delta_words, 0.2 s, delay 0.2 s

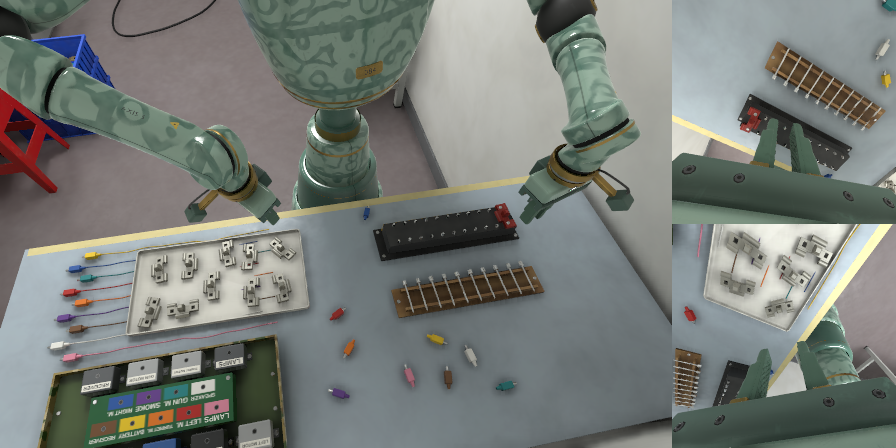R -140 595 405, 17 97 20, -76 0 65, 34. L 369 579 389, 0 100 0, -89 0 -45, 17. Base. Camera 769, 0 84 54, 100 0 0

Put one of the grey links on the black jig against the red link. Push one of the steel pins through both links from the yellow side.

R right 0 tipaway 0 L right 42 down 16 near 8 cw 16 B500500500
